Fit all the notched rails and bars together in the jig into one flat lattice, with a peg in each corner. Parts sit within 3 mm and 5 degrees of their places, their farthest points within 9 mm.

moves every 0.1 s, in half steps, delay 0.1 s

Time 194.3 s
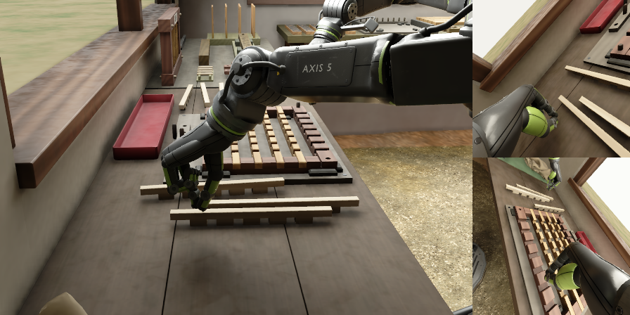C521 R545574536500600500429500429000t514540625i517550625m507544571r490541563l479539557e614514607 L485581420502600501595499470000t514462623i519452625m506456568r490459560l479460555e561519359

R517498390500470500500t501503499l500500502
R517498390498470499500i500501500m499500502
R516500395500470500500r500500501
R516502399500472500500t501503499m500500501e418496446
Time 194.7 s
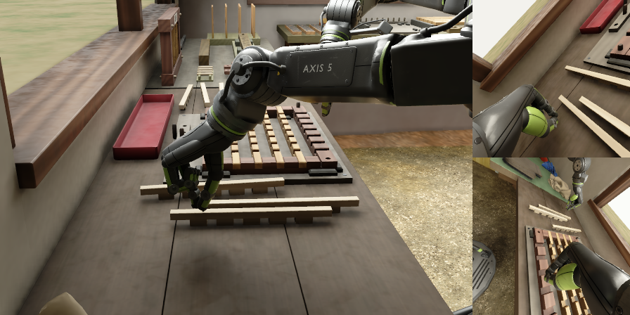C521 R549574513501600501447501415000t514539625i517550625m506544573r490541565l478539559e596512599 L485581420502600501595499470000t514462623i519452625m506456568r490459560l479460555e561519359

R514508405498474499500e425498443
R514518421498478499500
R511526441500482500500
R508526465499490502500
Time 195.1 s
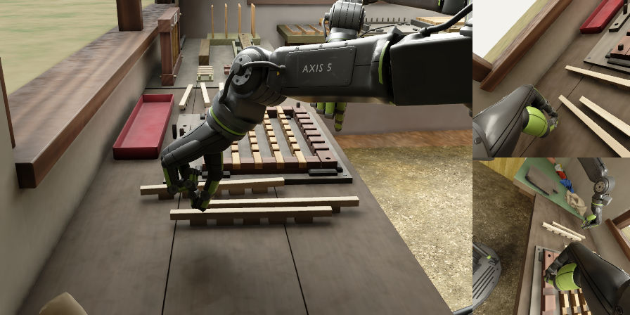C521 R551577493501600501465501406000t514539625i517550625m506544574r490541566l478539559e580512586 L485581419502600501595499470000t514462623i519452625m506456568r490459560l479460555e561518359

R503524483499496502500
R503514495
hold
hold
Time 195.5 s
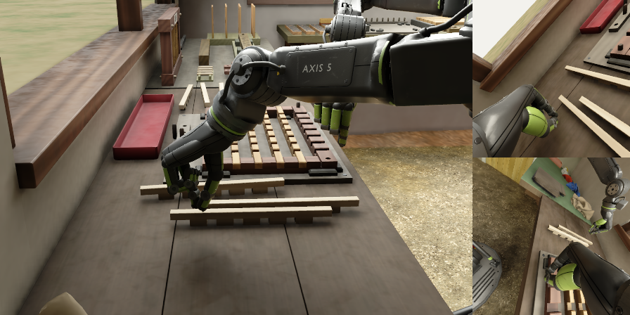C521 R552582487501600501469501405000t514539625i517550625m506544574r490541566l478539559e576516582 L485581420502600501595499470000t514462623i519451625m506456568r490459560l479460555e561519359

hold
Ri500502500 Li500498500
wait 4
R501498503
hold
hold
hold
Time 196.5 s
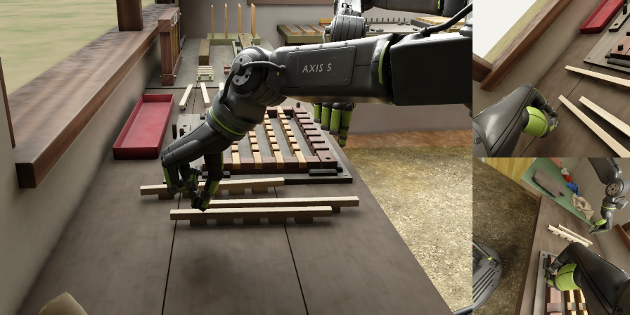C521 R552582487501600501469501405000t514539625i517550625m506544574r490541566l478539559e576516582 L485581420502600501595499470000t514462623i519451625m506456568r490459560l479460555e561519359

hold
Rt501503499
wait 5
R501512503
R497524505
R495526504
R496520502
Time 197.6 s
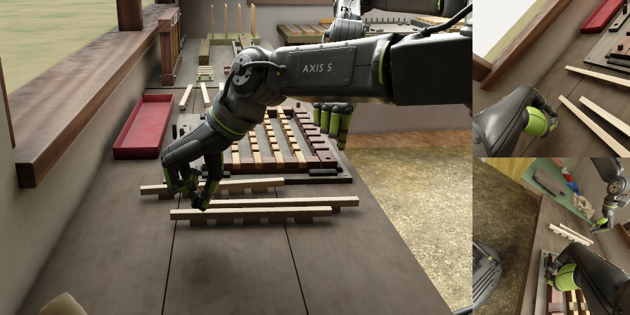C521 R552584488501600501469501405000t514539625i517550625m506544574r490541566l478539559e576518582 L485581420502600501595499470000t514462623i519451625m506456568r490459560l479460555e561519359

R496510500
R493502500
R490498501
R492496502
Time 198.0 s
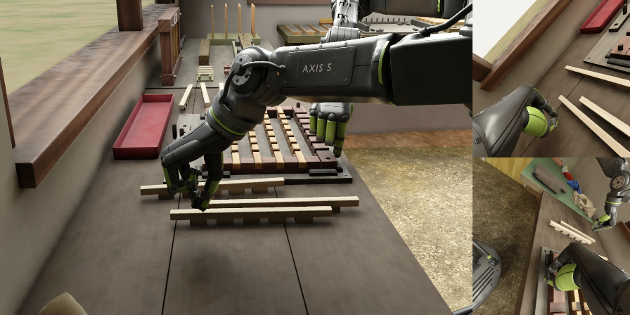C521 R550587488501600501469501405000t514539625i517550625m506544574r490541566l478539559e575520582 L485581420502600501595499470000t514462623i519451625m506456568r490459560l479460555e561519359

hold
hold
R509494501
R518486502
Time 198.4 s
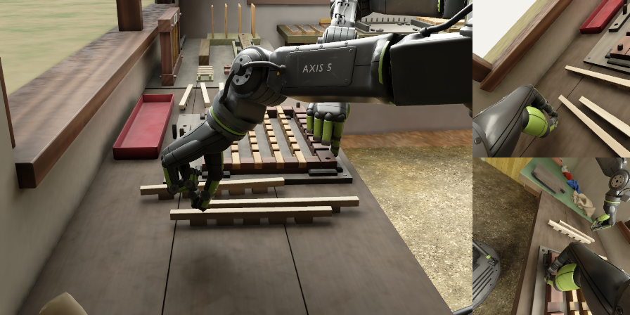C521 R549587488501600501469501405000t514539625i517550625m506544574r490541566l478539559e575520581 L485581420502600501595499470000t514462623i519451625m506456568r490459560l479460555e561519359

R519474500
R513468501e504476505
R509476501e502480504
Re500494500
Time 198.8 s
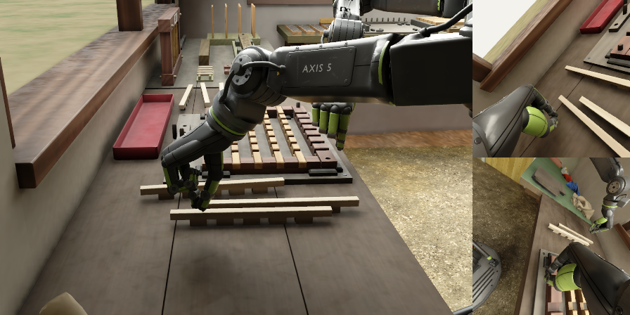C521 R551583488500600501469501405000t514539625i517550625m506544574r490541566l478539559e576517582 L485581420502600501595499470000t514462623i519451625m506456568r490459560l479460555e561519359

hold
hold
hold
hold
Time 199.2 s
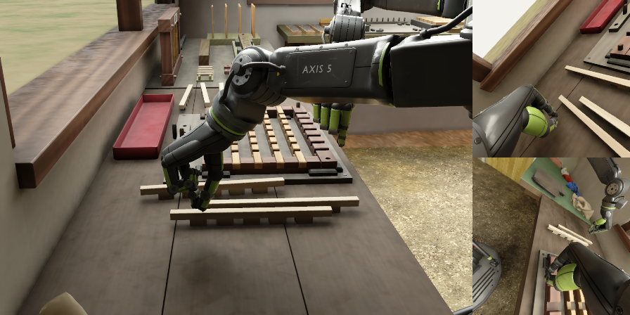C521 R552582488501600501469501405000t514539625i517550625m506544574r490541566l478539559e576516583 L485581420502600501595499470000t514462623i519451625m506456568r490459560l479460555e561519359

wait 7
R500510500498498499500
R497522501499498497500
R496526502 Lt501496499
R497520501
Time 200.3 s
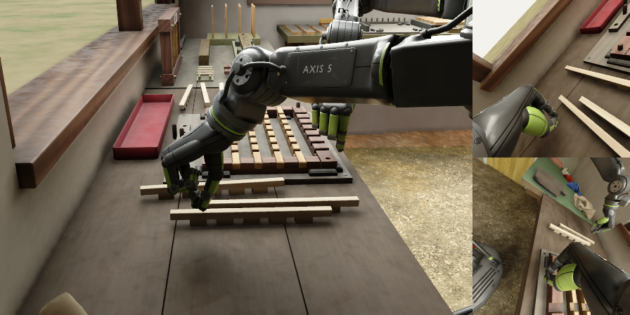C521 R551585488502600501470501405000t514539625i517550625m506544574r490541566l478539559e576518582 L485581420502600501595499470000t514462623i519451625m506456568r490459560l479460555e561519359

R496510502
R492502502
R487498501
R488498500
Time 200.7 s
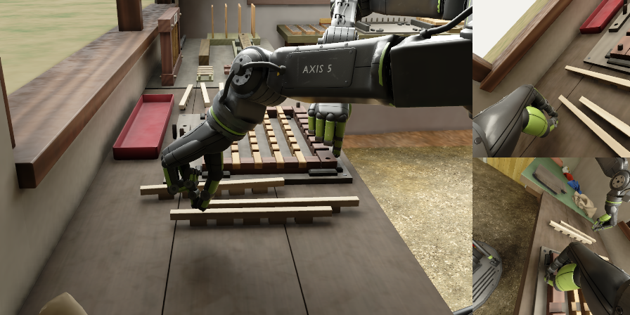C521 R549587488502600501470501405000t514539625i517550625m506544574r490541566l478539559e575520582 L485581420502600501595499470000t514462623i519451625m506456568r490459560l479460555e561519359

R493498500 Lt500496499
R499496502t501504499i500501500
R511492502t501507498i500499499
R521486501t501509498i500497499m500500499 Li500499500
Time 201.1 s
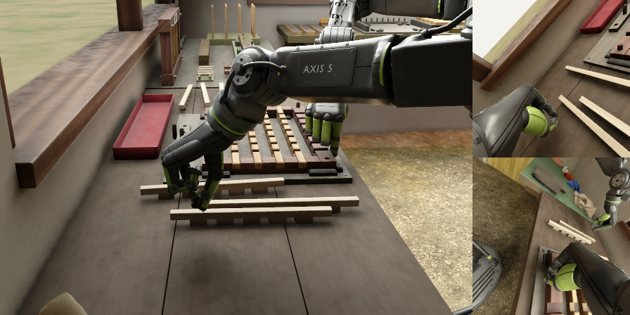C521 R548587488502600501470501405000t514538625i518550625m506544574r490541566l478539559e575520581 L485581420502600501595499470000t514462623i519451625m506456568r490459560l479460555e561519359

R521476501t501508498r500500499l501500499e504480505
R515468502t501505499i500501500e504472505
R509476501t501503499i500502500e502484501
Rt501504499i499501500m500500501r500500501l500500501
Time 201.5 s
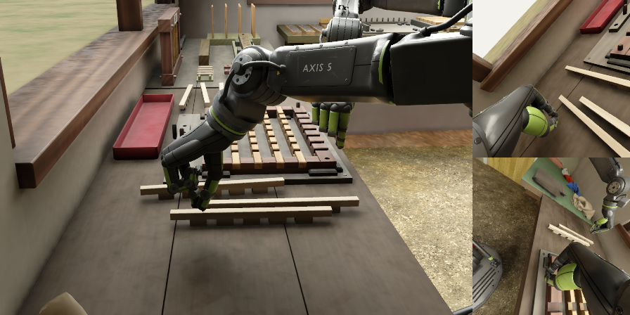C521 R552582488502600501470501405000t514539625i517550625m506544573r490541565l479539559e576516582 L485581420502600501595499470000t514462623i519452625m506456568r490459560l479460555e561518359

hold
hold
Li500498500
R503498502
Rt501504499i500501500
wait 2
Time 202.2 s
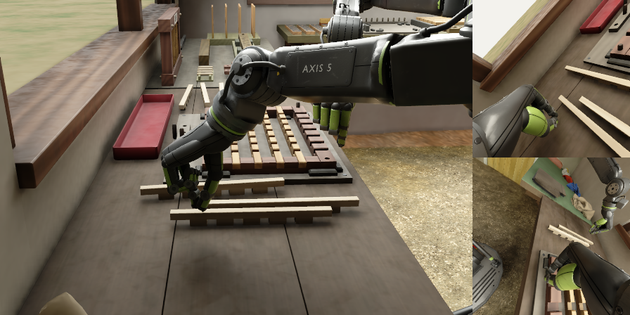C521 R552582488502600501470501405000t514539625i517550625m506544574r490541566l479539560e576516582 L485581420502600501595499470000t514462623i519451625m506456568r490459560l479460555e561519359

hold
Rt501503499
hold
Ri500502500
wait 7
R499486502t501502499i500503500 Li500498500
R493474503500504500500t501497500i499508502
R472464511500512500500t501491499i498517502
R447462521499520502500t501489499i498519501
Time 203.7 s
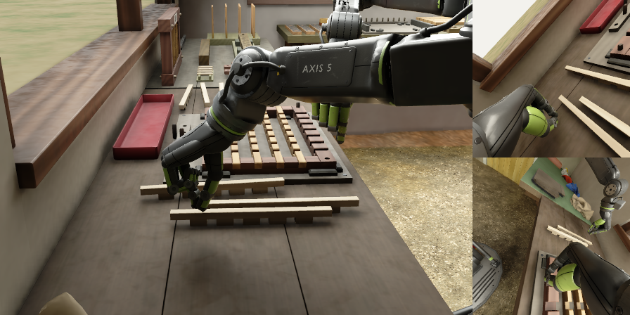C521 R551579488502600501469501405000t514538625i517551625m506544574r490541566l479539560e576514582 L485581420502600501595499470000t514462623i519451625m506456568r490459560l479460555e561519359

R424474531499528502500i498515500
R411490534500534500500t500496500i499505498e496494495
R403498534500538500500i500500498e490496489
R403498534499538502500i500498499e488496485 Lt500497499
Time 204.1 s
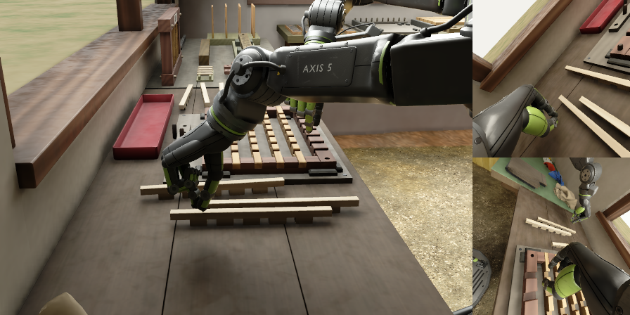C521 R535574493502600500451501413013t515528624i515568627m507544574r490541566l479539560e577512583 L485581420502600501595499470000t514462623i519451625m506456568r490459560l479460555e561519359

R405498535499536502500e484500480
R404496537502536501500e482498477 Li500497500
R405496535502536501500e478504472 Li500497500
R405498535501536503500e477502469
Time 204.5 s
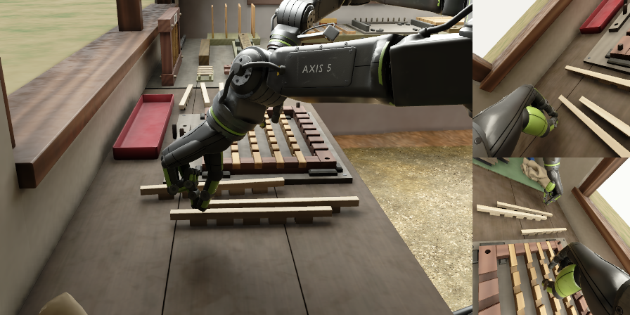C521 R514575500502600500429501429013t515528624i515566626m507544574r490541566l479539560e573512579 L485581420502600501595499470000t514462623i519451625m506456568r490459560l479460555e561519359

R404498537501538503500 Li500498500
R402498536501538503500
R406500533500536500500
R409500533500534500500
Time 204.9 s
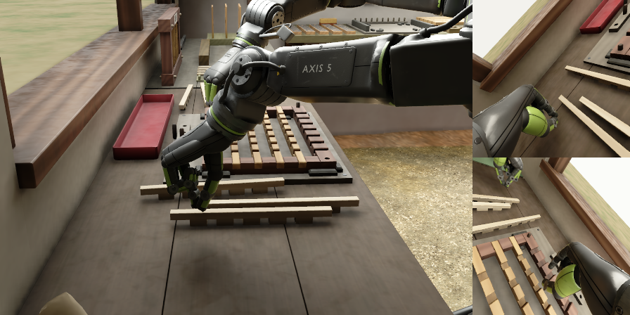C521 R492574507502600500412501452013t515528624i515566626m507544574r490541566l479539560e568513571 L485581420502600501595499470000t514462623i519451625m506456568r490459560l479460555e561519359

R417500531501532503500e469510440
R430502525501528503500e473508441
R451504519502520501500
R471508512502512501500 Lt501496499
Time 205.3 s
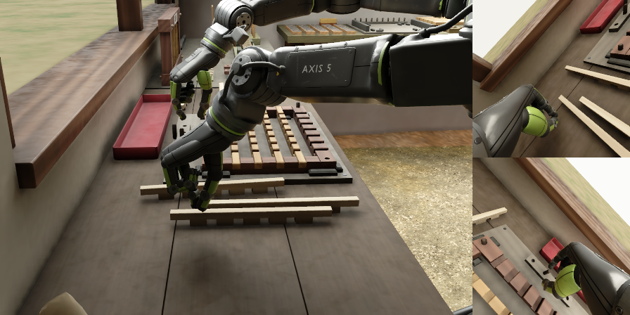C521 R474575513502600499404501473012t515528624i515566626m507544574r490541566l479539560e562515559 L485581420502600501595499470000t514462623i519451625m506456568r490459560l479460555e561519359

R490504505
R499500502
hold
hold
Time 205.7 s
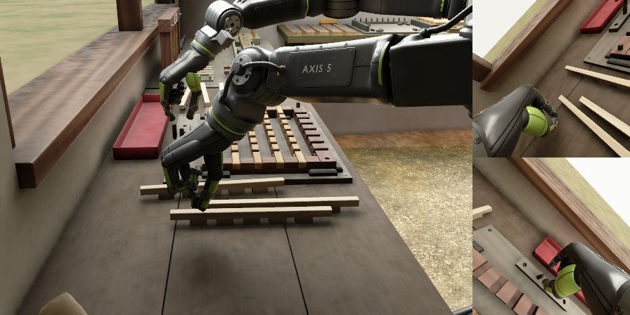C521 R469576515501600500402501479012t515528624i515566626m507544574r490541566l479539560e560517555 L485581420502600501595499470000t514462623i519451625m506456568r490459560l479460555e561519359

hold
hold
Rt500501500
R504498500
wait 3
R503506502500502500500
R503516502
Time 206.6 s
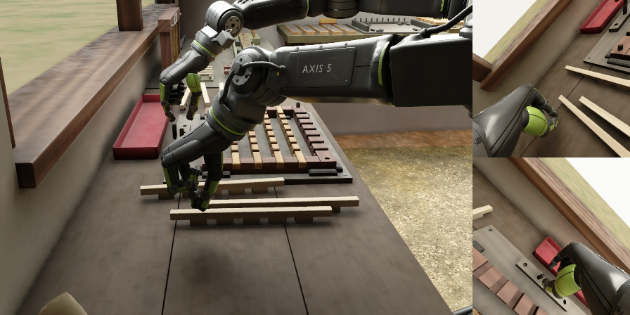C521 R470576515501600500402501479012t515529624i515566626m507544574r490541566l479539560e560517555 L485581420502600501595499470000t514462623i519451625m506456568r490459560l479460555e561519359

R503524499 Lt500497499
R503526499
R504522500
R503518502
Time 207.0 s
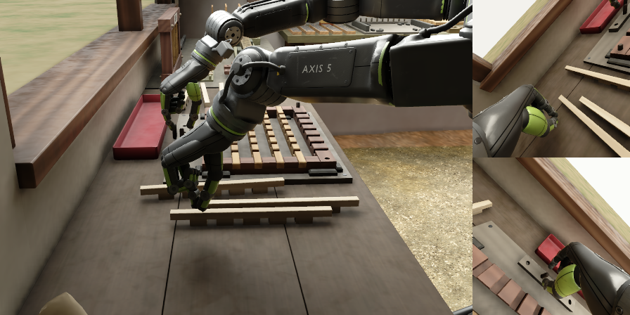C521 R470582515501600500402501479012t515529624i515566626m507544574r490541566l479539560e560520554 L485581420502600501595499470000t514462623i519451625m506456568r490459560l479460555e561519359

hold
hold
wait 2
Li500498500
hold
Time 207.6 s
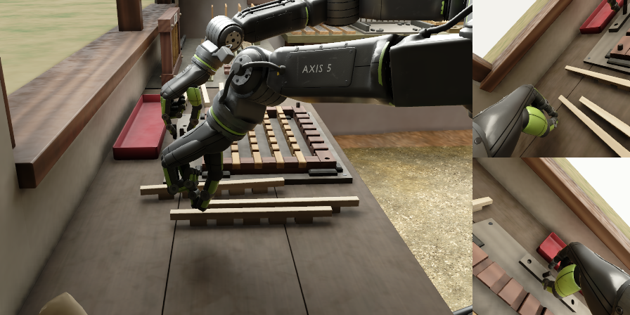C521 R470584515501600500402501479012t515529624i515566626m507544574r490541566l479539560e560521554 L485581420502600501595499470000t514462623i519451625m506456568r490459560l479460555e561519359

hold
Rt500504500i500496500
hold
Rt500504500i500495500
Rt500504500i501495500
Rt500504500
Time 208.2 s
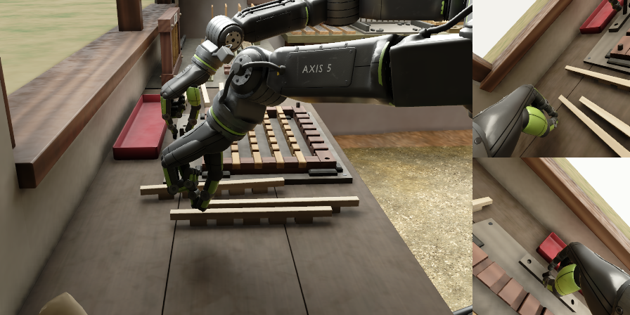C521 R470584515501600500402501479005t515533624i515562626m507544574r490541566l479539560e560521554 L485581420502600501595499470000t514462623i519451625m506456568r490459560l479460555e561519359

Rt500503499i500496499
Rt500502500i500499500
Rt500503499i500496499
Rt500507498i501492497m500500497r500500498l500500498
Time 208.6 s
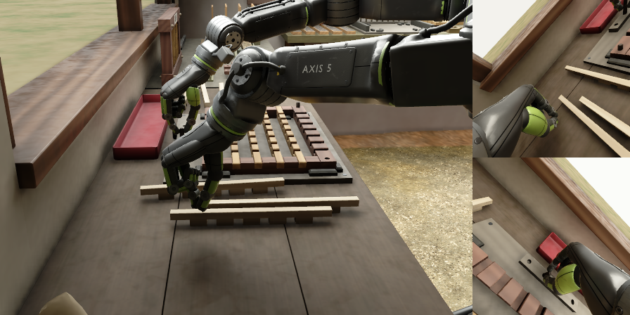C521 R470584515501600500402501479001t515535624i516559626m507544574r490541566l479539560e560521554 L485581420502600501595499470000t514462623i519451625m506456568r490459560l479460555e561519359

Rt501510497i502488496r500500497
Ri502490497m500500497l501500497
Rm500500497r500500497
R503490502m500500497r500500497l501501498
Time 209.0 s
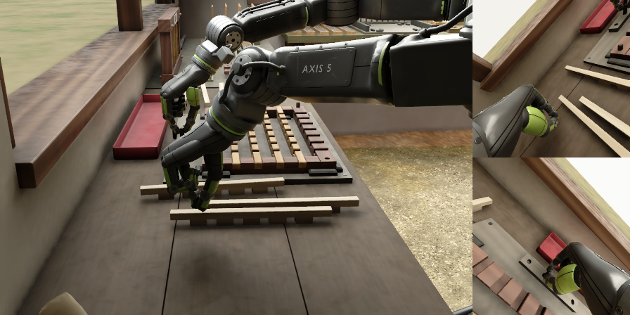C521 R470584515501600500402501479000t515536624i516556625m507544571r490540563l479539557e560521554 L485581420502600501595499470000t514462623i519451625m506456568r490459560l479460555e561519359

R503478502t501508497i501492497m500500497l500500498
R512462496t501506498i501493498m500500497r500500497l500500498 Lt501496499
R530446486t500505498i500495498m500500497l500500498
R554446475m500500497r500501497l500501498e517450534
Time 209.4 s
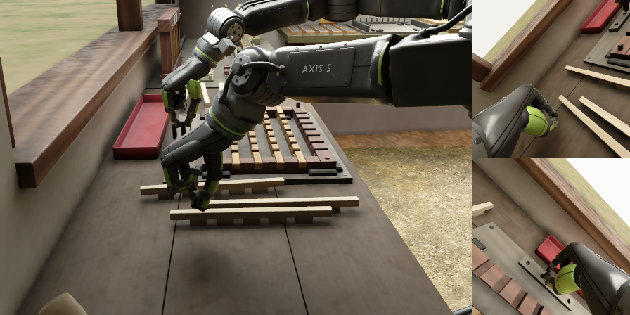C521 R471579514501600500402501479000t515536624i517557625m507544567r490540560l479540554e561519555 L485581420502600501595499470000t514462623i519451625m506456568r490459560l479460555e561519359

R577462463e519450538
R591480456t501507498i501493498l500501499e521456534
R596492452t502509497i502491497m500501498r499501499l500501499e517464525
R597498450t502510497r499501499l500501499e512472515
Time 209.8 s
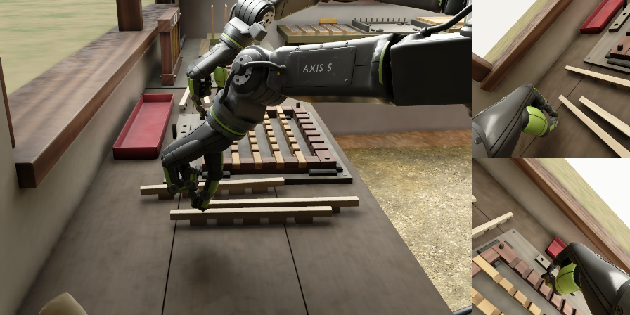C521 R487572506501600500402501479000t515536624i516557625m507544565r490541558l479541553e564508564 L485581420502600501595499470000t514462623i519451625m506456568r490459560l479460555e561519359

R598500448l500501499e511476512
R600498449r500501499e507480504
R599498451i501490496r500501499l500500499e502484497 Lt500497499
R599498451e499484490
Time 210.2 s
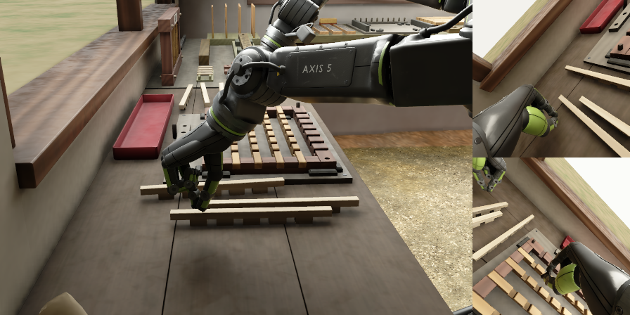C521 R508572495501600500402501479000t515537623i517556625m507545563r490542557l478542552e567503567 L485581420502600501595499470000t514462623i519451625m506456568r490459560l479460555e561519359

R597498450e494488482
R592500451e490492478
R588502454e488494471
R582506459e486496470
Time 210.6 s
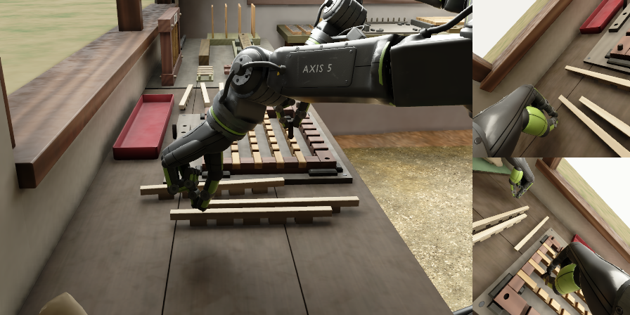C521 R528572485501600500402501479000t515536624i516556625m507545563r490543556l478542551e566500564 L485581420502600501595499470000t514462623i519451625m506456568r490459560l479460555e561519359

R571510466e485502467
R555514473e486506470
R534518483
R519514493
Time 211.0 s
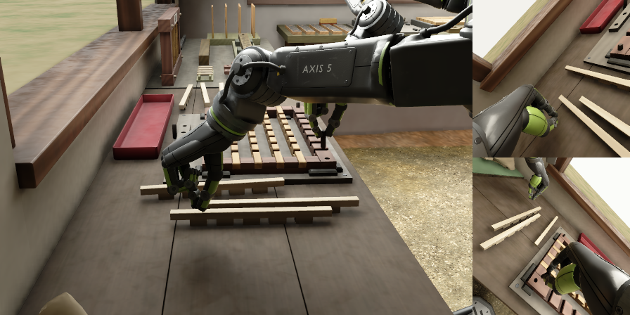C521 R542574478501600500402501479000t515536624i516556625m507545563r490543556l478542551e564500557 L485581420502600501595499470000t514462623i519451625m506456568r490459560l479460555e561519359

hold
R504500500
hold
R502498501
hold
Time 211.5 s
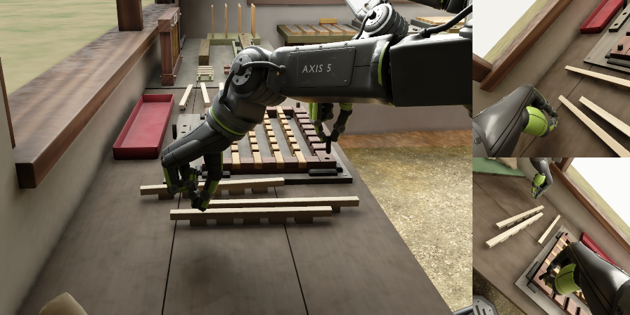C521 R543576477502600500402502479000t515537624i516556625m507545563r490543556l478542551e563501555 L485581420502600501595499470000t514462623i519451625m506456568r490459560l479460555e561519359

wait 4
R502500501
hold
hold
hold
R502504504 Lt501496499
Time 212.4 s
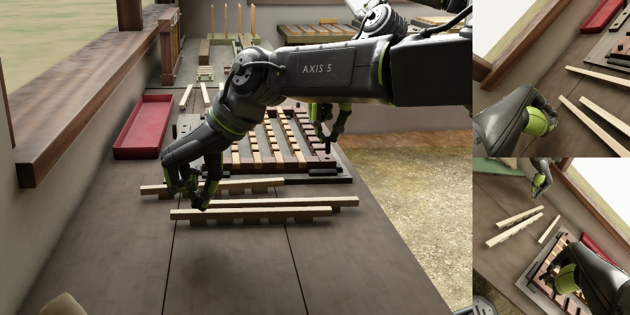C521 R543576477502600500402502479000t515537624i516556625m507545563r490543556l478542551e563502556 L485581420502600501595499470000t514462623i519451625m506456568r490459560l479460555e561519359

R502512504
R502512504
R503508502
R502506501 Li500498500
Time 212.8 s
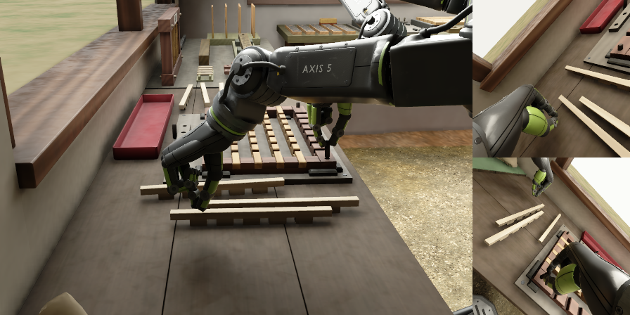C521 R543579478502600500402502479000t515537624i516556625m507545563r490543556l478542551e562503556 L485581420502600501595499470000t514462623i519451625m506456568r490459560l479460555e561519359

R502506501 Li500498500
R503504502 Li500498500
R506504501 Li500498500
Li500498500
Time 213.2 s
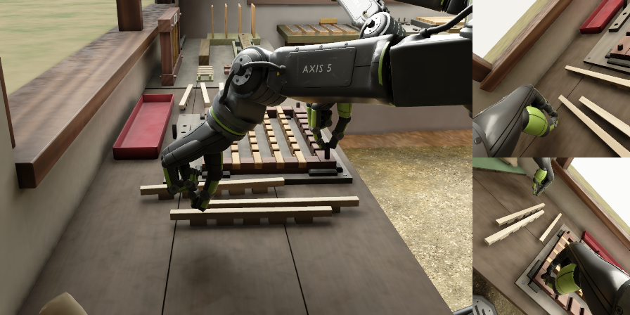C521 R543580478501600500402501479000t515537624i516556625m507545563r490543556l478542551e562504556 L485581420502600501595499470000t514462623i519451625m506456568r490459560l479460555e561519359

R503502502
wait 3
R502500501t501505499i500496499
R502498501t499500500i500499500
R502498501t500498500i500502500
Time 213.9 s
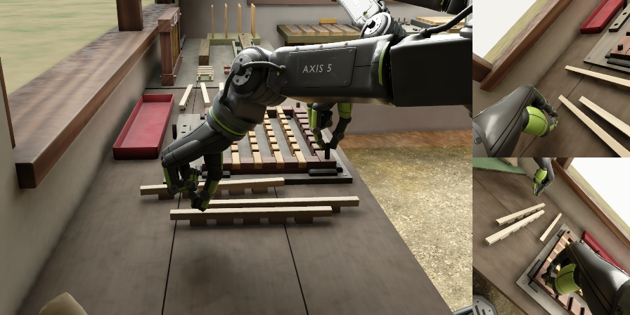C521 R543580478501600500402501479000t515536624i516557625m507545563r490543556l478542551e562504556 L485581420502600501595499470000t514462623i519451625m506456568r490459560l479460555e561519359

R502498501t500497500i500503500
hold
R502494501
R502486501499500502500t500499500i499502500m500500502r500498502l500499501
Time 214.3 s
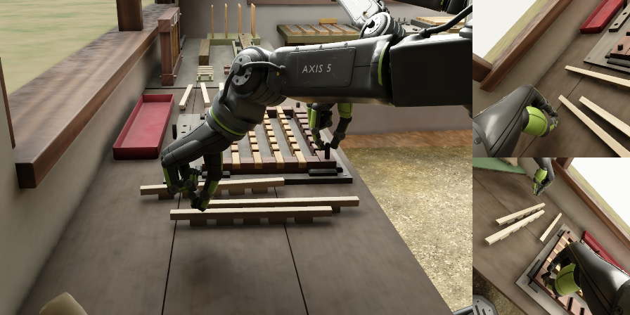C521 R543580478502600500402502479004t515533624i516559625m507545563r490543556l478542551e562504556 L485581420502600501595499470000t514462623i519451625m506456568r490459560l479460555e561519359

R502480504t500499500i499502500m500499506r500499504l501498505
R503478502t500498500i499502500m500499504r500497505l500499504 Lt500497499
R502478501i500502500m499499507r500499506l501499506
R502486501l501499504 Li500498500
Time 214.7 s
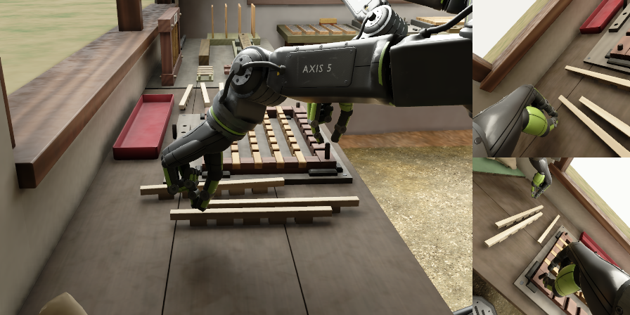C521 R543576478501600500402501479006t515532624i515562625m507544568r490540561l478540555e563503556 L485581420502600501595499470000t514462623i519451625m506456568r490459560l479460555e561519359

Rm500500505r500501503 Li500498500
Rr500500502 Li500498500
Rm500500502r500500502l500500501 Li500498500
Rt500503500i500496500 Li500498500
Li500498500
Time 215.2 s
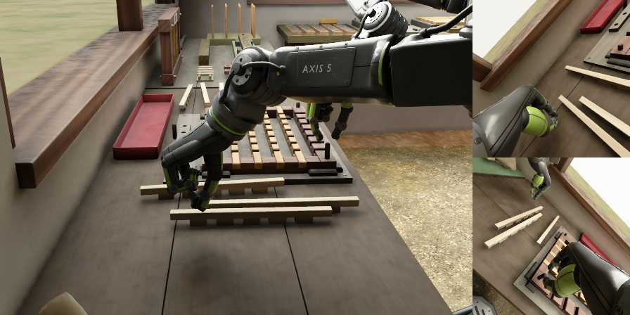C521 R543575478501600500402501479007t515531624i516563625m506544574r490540565l479539559e563502557 L485581420502600501595499470000t514462623i519451625m506456568r490459560l479460555e561519359

Ri500496500 Li500498500
Rt500503500i500496500 Li500498500
Ri500496500 Li500498500
Rt500503500i501496500 Li500498500
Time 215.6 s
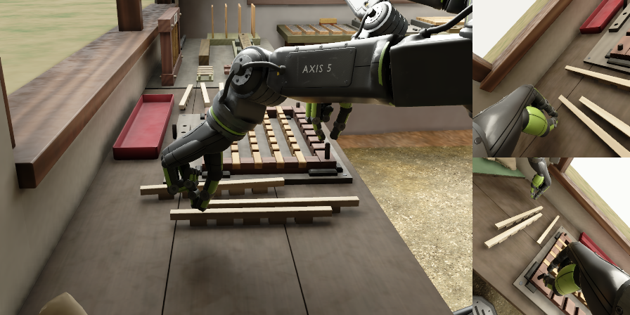C521 R543575478501600500402501479001t515535624i516558625m506544574r490540566l478539559e563502557 L485581420502600501595499470000t514462623i519451625m506456568r490459560l479460555e561519359

Rt500503500i501495500 Li500498500
Ri501495500
Rt500503501
Rt500503501
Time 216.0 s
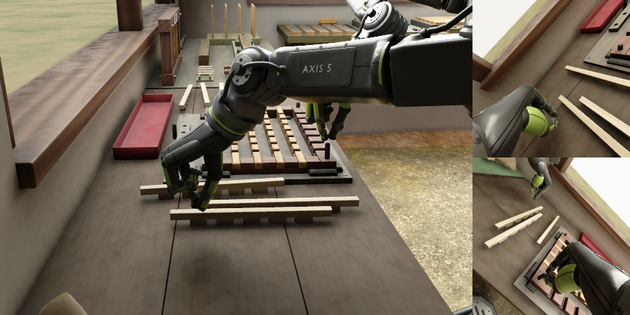C521 R543575478501600500402501479000t515538624i517552626m506544574r490540566l478539559e563502557 L485581420502600501595499470000t514462623i519451625m506456568r490459560l479460555e561519359

Rt500504500
Rt500503499i500497499
Rt500507497i501492497m500500499r500500499l501500499
R502500501t500506498i501493498m500500497r500500497l501500497
R502502501t501505499
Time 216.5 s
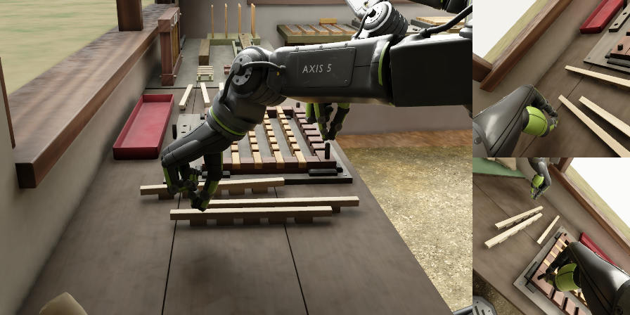C521 R543575478501600500402501479000t515540624i517551625m506544574r490540565l479539559e563502557 L485581420502600501595499470000t514462623i519451625m506456568r490459560l479460555e561519359

R502506501t501504499i501495499m500500497r500500497
R503510502m500500497r500501498l500501498e498502496
R506514501r500501498e497502493
R508516503t501509498i501493498m500500499r500501500
